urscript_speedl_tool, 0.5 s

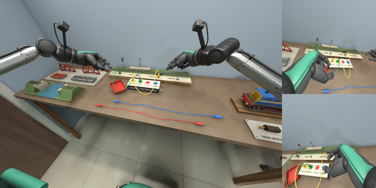R 132 234 449, -71 65 27, 40 5 92, 13, tips 15 27 124, 15 67 126, 7 43 74, -10 40 66, -22 39 59. L -178 221 437, 75 65 -12, -6 -11 -99, 13, tips 14 -27 124, 16 -66 126, 7 -43 74, -10 -40 66, -21 -39 60. Base. Head 15 31. Camera 417, -4 68 73, 100 6 0

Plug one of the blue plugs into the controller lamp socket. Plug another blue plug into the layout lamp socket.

speedl(in_tool([-0.071, -0.027, -0.045, -0.05, -0.55, -0.07]), a=5) # right
rq_move(243) # right
set_thumb([0.001, 0.003, -0.001]) # right
set_index([0.002, 0.000, -0.001]) # right
set_middle([-0.002, 0.000, 0.000]) # right
set_ring([0.000, 0.000, 0.002]) # right
set_little([0.000, 0.000, 0.001]) # right
speedl(in_tool([-0.010, 0.017, 0.020, 0.08, -0.58, 0.09]), a=5) # left
rq_move(220) # left
set_thumb([0.000, 0.000, 0.000]) # left
set_index([0.000, 0.000, 0.000]) # left
set_middle([0.000, 0.000, 0.000]) # left
set_ring([0.000, 0.000, 0.000]) # left
set_little([0.000, 0.000, 0.000]) # left
set_base([0.000, 0.000, 0.000])
set_head([0.00, 0.00])
